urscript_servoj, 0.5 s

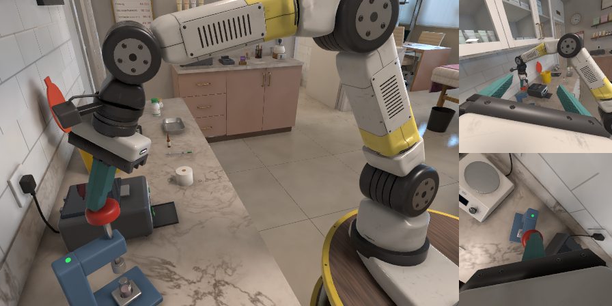R joints -8 23 -10 79 -8 56 126, 715 -207 282, 38 -4 -93, 75 -57 33, 0. L joints 5 -47 -21 134 63 75 63, 289 108 509, 56 -83 -7, -76 -48 -43, 110. Camera 613 219 583, -27 -83 -48, -95 31 0
servoj([-0.1312, 0.4004, -0.1701, 1.3833, -0.1379, 0.9729, 2.1938]) # right
rq_move(255) # right
servoj([0.0891, -0.8194, -0.3599, 2.3436, 1.0984, 1.3145, 1.1025]) # left
rq_move(0) # left

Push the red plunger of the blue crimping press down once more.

servoj([-0.1334, 0.3950, -0.1685, 1.3246, -0.1290, 1.0369, 2.1856]) # right
servoj([0.0900, -0.8223, -0.3600, 2.3438, 1.0974, 1.3159, 1.1041]) # left
